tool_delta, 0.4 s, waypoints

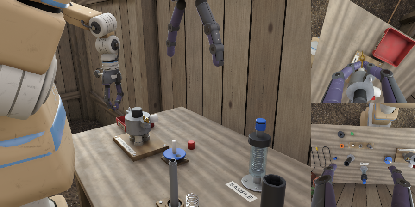R 63 80 514, 0 100 0, -49 0 87, 126, tips 0 -74 146, 0 74 147. L -176 339 978, 1 100 0, 52 0 85, 0, tips 0 5 145, 0 -10 146. Base. Camera 1296, -2 33 95, 100 6 0

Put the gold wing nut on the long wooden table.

R499500500500500500500 L537487580501501540500t500490495i500515493 B500499500
